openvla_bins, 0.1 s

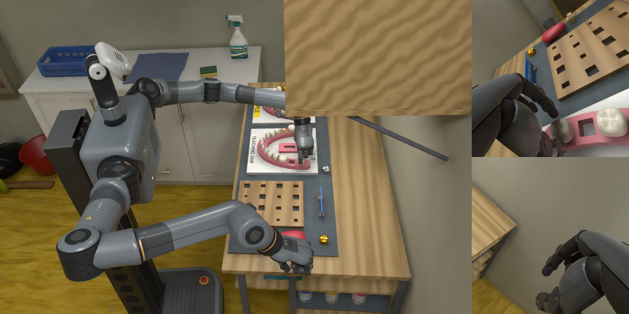R 149 275 1062, 9 73 68, 100 -7 -6, 13, tips 17 26 123, 25 66 125, 6 44 75, -13 40 67. L 262 0 1701, 10 72 69, -11 -68 72, 18, tips 16 -22 123, 25 -68 125, 6 -45 64, -14 -43 56. Camera 1270, -9 -72 -69

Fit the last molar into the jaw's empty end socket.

128 128 128 128 128 128 35 128 128 128 128 128 128 128 128 128 128 128 128 123 124 114 128 128 128 66 129 128 128 128 128 128 128 129 130 128 128 130
